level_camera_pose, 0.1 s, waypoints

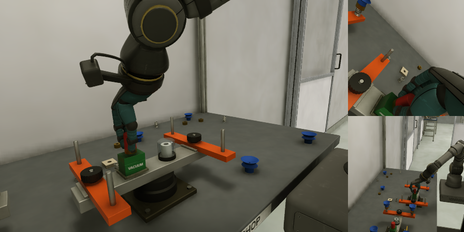R -87 126 332, 0 100 -2, -54 1 84, 13, tips 12 27 104, 17 52 105, 3 54 104. Base. Camera 247, -1 23 97, 100 6 0
R478532333500600498446501584013t500500500i500500500m500500500 B500500500

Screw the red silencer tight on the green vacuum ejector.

R478532333500600500523500597000t503517494i499488496m501496499 B500499500
